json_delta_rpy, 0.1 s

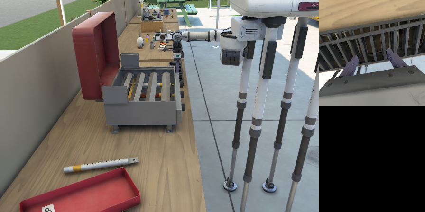R 514 -409 49, 0 -1 -100, 3 -100 1, 83. Base. Camera 544 1379 674, 5 -89 -45, -100 -4 -3

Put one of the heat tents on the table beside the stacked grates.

{"arm": {"position": {"x": 2.2, "y": 18.5, "z": 13.8}, "rotation": {"roll": -0.1, "pitch": -0.1, "yaw": 3.5}}}
